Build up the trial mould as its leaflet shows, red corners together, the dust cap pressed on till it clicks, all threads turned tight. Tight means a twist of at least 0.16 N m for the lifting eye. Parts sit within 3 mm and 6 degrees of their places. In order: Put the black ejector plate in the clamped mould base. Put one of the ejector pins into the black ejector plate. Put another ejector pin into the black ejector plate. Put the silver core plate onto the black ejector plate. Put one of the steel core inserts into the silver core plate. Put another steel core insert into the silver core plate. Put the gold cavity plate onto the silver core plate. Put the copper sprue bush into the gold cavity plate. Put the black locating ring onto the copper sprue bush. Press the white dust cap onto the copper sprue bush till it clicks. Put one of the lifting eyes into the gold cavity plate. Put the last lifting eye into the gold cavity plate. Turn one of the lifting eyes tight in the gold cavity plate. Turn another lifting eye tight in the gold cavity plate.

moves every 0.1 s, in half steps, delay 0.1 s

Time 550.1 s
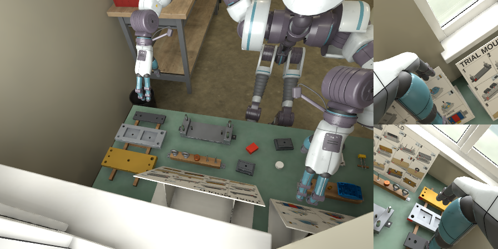C554 R445657419500600500471500404119t521486652i530630654m506630655e499553534 L568644308500600500528500596119t522514652i530370654m506370654e672649352

hold
B499499500
B498496500
B496491501
B494486501
B492481501
B490477501
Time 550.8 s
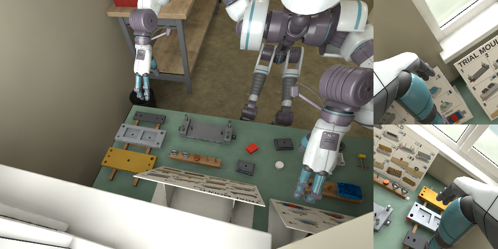C554 R443657420500600500471500404119t521486652i530630654m506630655e496553536 L567644310500600500528500596119t522514652i530370654m506370654e670649354

B488474502
B486471502
B485467502
B484464503
B483462503
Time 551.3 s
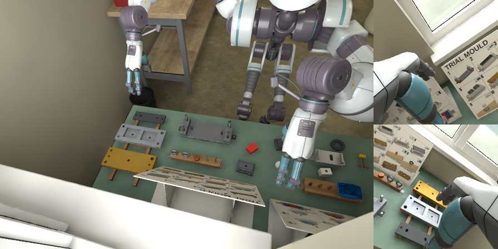C554 R432657429500600500472500404119t521486652i530630654m506630655e485553545 L556644320500600500528500596119t522514652i530370654m506370654e660649364

B482461503
B481460502
B481460503
B481460503
B482460503
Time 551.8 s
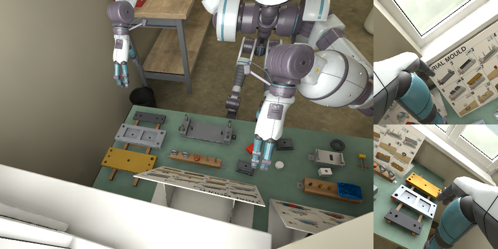C554 R416657442500600500473500404119t521486652i530630654m506630655e468553558 L541644334500600500527500596119t522514652i530370654m506370654e645649379

B483461502
B484463502
B484466502
B485469503
B487472502
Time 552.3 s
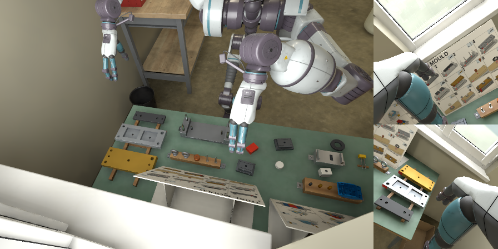C554 R400657454500600500474500404119t521486652i530630654m506630655e451553571 L526644347501600500526500597119t522514652i530370654m506370654e630649393

B489475502
B490479501
B492483501
B494488501
B497492501
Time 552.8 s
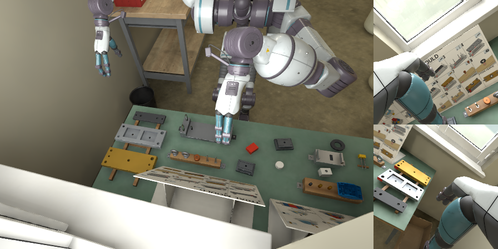C554 R391657462500600500474500403119t521486652i530630654m506630655e441553579 L517644355501600500525500597119t522514652i530370654m506370654e620649402

hold
hold
hold
hold
hold
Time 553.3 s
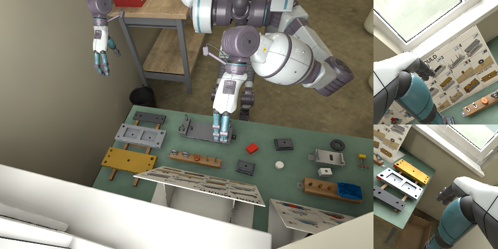C554 R389657463500600500474500403119t521486652i530630654m506630655e439553579 L516644356500600500525500597119t522514652i530370654m506370654e619649403

hold
hold
hold
hold
Li499500500m500502500
Li497500500m500524498
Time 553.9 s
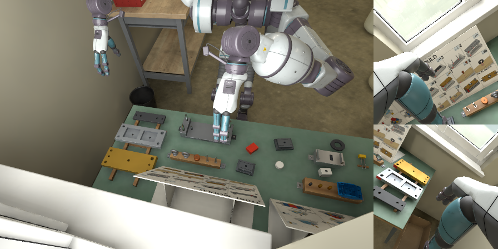C554 R389657463500600500474500403119t521486652i530630654m506630655e439553580 L516644356500600500525500597119t522514652i530370654m506370654e619649403

Li495500500m500553482
Li493500499m502566454
Lm503548449
Lm502521464
hold
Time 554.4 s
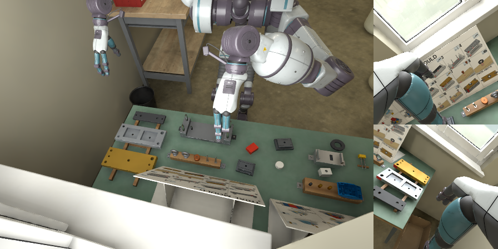C554 R389657463500600500474500403119t521486652i530630654m506630655e439553580 L516644356500600500525500597086t522514652i523374654m508441612e619649403

Lm500502492
Lm500500494
hold
hold
R500502497496498498500
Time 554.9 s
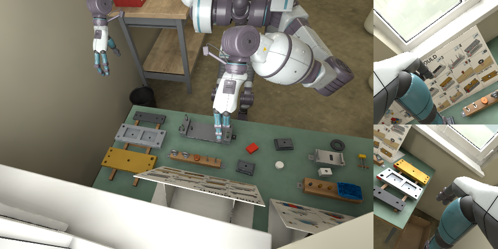C554 R389657463500600500474500403119t521486652i530630654m506630655e439553580 L516644356500600500525500597083t522514652i522374654m508446593e619649403

R502506493495498497500
R501508492492498497500e482514507
R502510487492498497500e482516507
R503510485489496496500e476522513
R503512482485496495500e469530516
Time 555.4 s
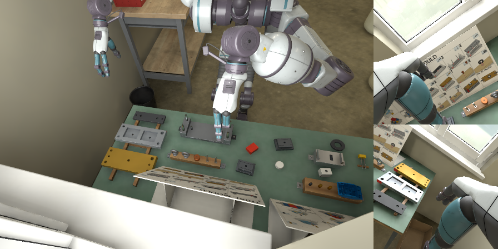C554 R390658461502600495476496403119t521486652i530630654m506630655e436556582 L516644357500600500525500597083t522514652i522374654m508446593e619649403

R501512480482496494500e465534520
R501514480482496494500e460542521
R503516476481496493500e457546521
R503518473479496491500e453552519
R502518469478498493500e452558521
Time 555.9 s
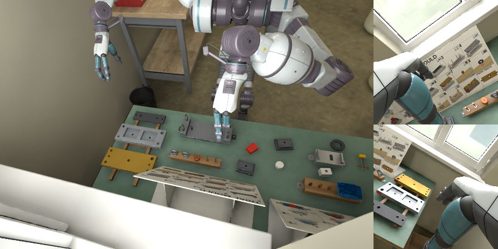C554 R391661455507598481479483404119t521486652i530630654m506630655e427565586 L516644357500600500525500597083t522514652i522374654m508446593e619649403

R504520468478498493500e449564520
R505520466478500493500e448568519
R504522465478500493500e448572516
R505524464476502494500e447578512
R506526461478502493500
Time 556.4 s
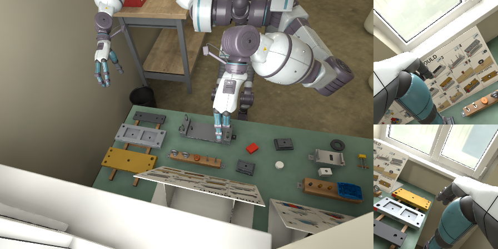C554 R392666446513592463479466408119t521486652i530630654m506630655e415581590 L516644357500600500525500597083t522514652i522374654m508446593e619649403

R509528458481504493500
R511532458482504494500
R516534457483506493500
R519536455486506493500
R522540455489506494500e456596483
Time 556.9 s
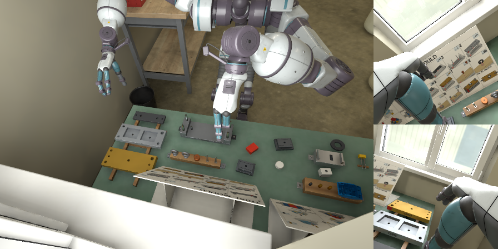C554 R394673435517584448474453416119t521486652i530630654m506630655e402603591 L516644356500600500525500597083t522514652i522374654m508446593e619649403

R529544454491504492500e457604481
R535546451493504492500e459610474
R540548449496504493500e464602468
R540544452501504492500e470598462
R545542451503502492500e473594457
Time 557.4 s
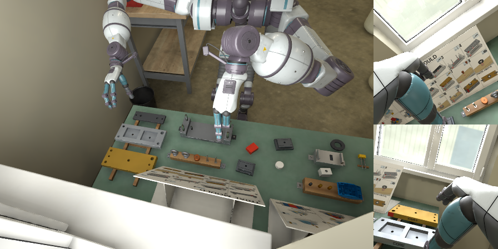C554 R402684422520579442467449420119t521486652i530630654m506630655e391627585 L516644357500600500525500597083t522514652i522374654m508446593e619649403

R546540452506504492500e478590453
R543540458510506496500e482584449
R537534463515508503500
R527526474521508509500
R521522490526506512500
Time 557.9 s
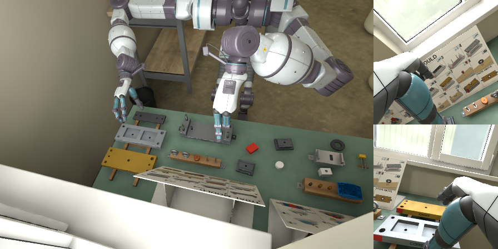C554 R412694411522582447461457418119t521486652i530630654m506630655e386649573 L516644356500600500525500597083t522514652i522374654m508446593e619649403

R515516503526504515500
R515512508526502515500
R516512512526500512500
R520512514526498512500
R521510519526496512500
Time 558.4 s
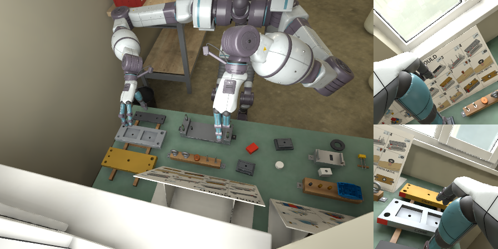C554 R417699412511593466462472412119t521486652i530630654m506630655e385659564 L516644357500600500525500597083t522514652i522374654m508446593e619649403

R523508520525494510500
R521504521523494509500
R518504521522492507500
R518502521519492507500
R516500518517492507500
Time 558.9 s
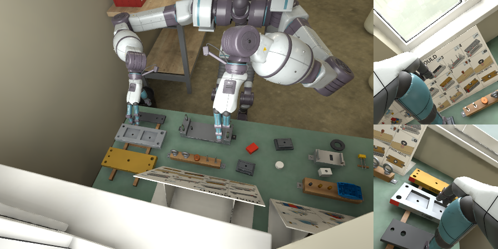C554 R422701418504599486468488406119t521486652i530630654m506630655e385664557 L516644356500600500525500597083t522514652i522374654m508446593e619649403

R514500517515494505500
R512500514514494504500e501514480
R509500511510496502500e503516485
R507500508507496502500
R504500505
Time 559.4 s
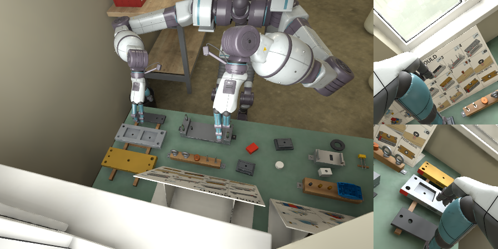C554 R425701422501600498474499403119t521486652i530630654m506630655e385667553 L516644356500600500525500597083t522514652i522374654m508446593e619649403

hold
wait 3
Ri501500500
Ri502500500m501500500
Ri503500500m502500500
Rm503500500
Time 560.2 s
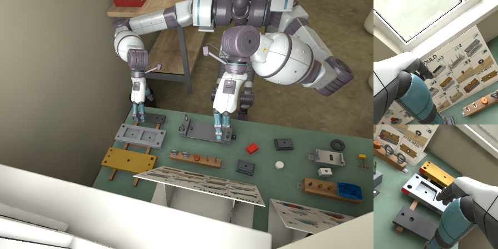C554 R425701423500600500475500403119t521486652i531629654m506630655e385668552 L516644356500600500525500597083t522514652i522374654m508446593e619649403

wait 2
Ri501500500
hold
R500502500t500502501i500495501m500498500 L503504500t500498501i500502501
R500506500t500505501i500492501m500494500 L515520503t500495501i500506500
R498510501t500508501i500490500m500491500 L530536504t500492501i500509500
R497510500498498501500t500510501i500490500m500490500 L538546504t500489501i500510500
